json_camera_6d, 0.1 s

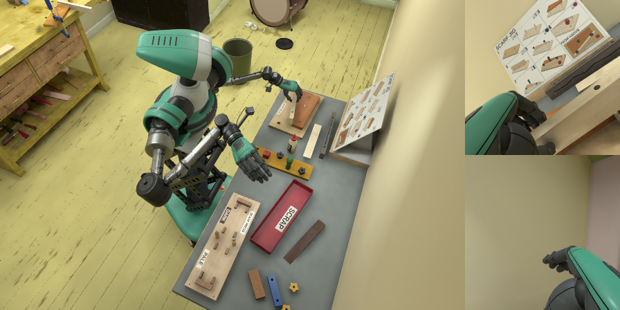R 110 47 1075, 67 72 18, -1 25 -97, 96, tips 15 -12 123, 21 106 124, 4 106 125, -13 107 122, -28 104 102. L 346 -310 1821, 36 60 72, -90 2 43, 19, tips 15 -29 124, 21 -63 125, 4 -64 125, -12 -65 122, -27 -63 109. Base. Camera 1375, 0 -59 -81
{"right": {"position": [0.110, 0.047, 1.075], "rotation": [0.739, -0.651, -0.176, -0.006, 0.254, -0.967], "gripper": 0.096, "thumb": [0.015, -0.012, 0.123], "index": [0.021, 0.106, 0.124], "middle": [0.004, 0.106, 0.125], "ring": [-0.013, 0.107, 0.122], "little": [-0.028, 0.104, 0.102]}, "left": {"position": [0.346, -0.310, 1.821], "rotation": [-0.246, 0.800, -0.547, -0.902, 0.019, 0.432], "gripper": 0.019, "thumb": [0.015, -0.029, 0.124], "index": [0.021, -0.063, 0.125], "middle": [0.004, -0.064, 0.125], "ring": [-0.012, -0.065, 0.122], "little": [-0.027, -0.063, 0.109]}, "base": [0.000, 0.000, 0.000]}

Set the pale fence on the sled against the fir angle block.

{"right": {"position": [0.110, 0.048, 1.075], "rotation": [0.739, -0.650, -0.176, -0.006, 0.255, -0.967], "gripper": 0.096, "thumb": [0.015, -0.012, 0.123], "index": [0.021, 0.106, 0.124], "middle": [0.004, 0.106, 0.125], "ring": [-0.013, 0.107, 0.122], "little": [-0.028, 0.104, 0.102]}, "left": {"position": [0.345, -0.306, 1.825], "rotation": [-0.245, 0.801, -0.546, -0.902, 0.019, 0.432], "gripper": 0.005, "thumb": [0.016, -0.048, 0.118], "index": [0.021, -0.055, 0.123], "middle": [0.004, -0.060, 0.124], "ring": [-0.013, -0.062, 0.121], "little": [-0.027, -0.062, 0.109]}, "base": [0.000, 0.000, 0.000]}
